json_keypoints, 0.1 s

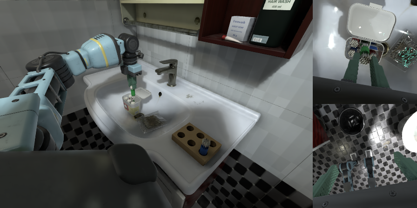R 408 -143 958, 0 0 -100, 0 -100 0, 110. L 412 688 864, 0 3 -100, 25 -97 -3, 22. Base. Head 59 36. Camera 192 75 1211, 41 69 -59, 86 -51 0
{"right": {"points": [408.1, -142.6, 1078.2, 408.2, -77.5, 958.2, 408.1, -207.5, 958.1]}, "left": {"points": [412.3, 684.0, 983.9, 417.2, 668.0, 863.3, 406.9, 708.4, 864.7]}, "base": [0.0, 0.0, 0.000], "head": [1.035, 0.631]}

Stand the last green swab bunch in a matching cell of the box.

{"right": {"points": [408.1, -142.5, 1078.2, 408.2, -77.4, 958.3, 408.1, -207.4, 958.2]}, "left": {"points": [412.2, 684.1, 957.9, 416.9, 668.9, 837.3, 407.1, 707.4, 838.7]}, "base": [0.0, 0.1, 0.000], "head": [1.032, 0.632]}
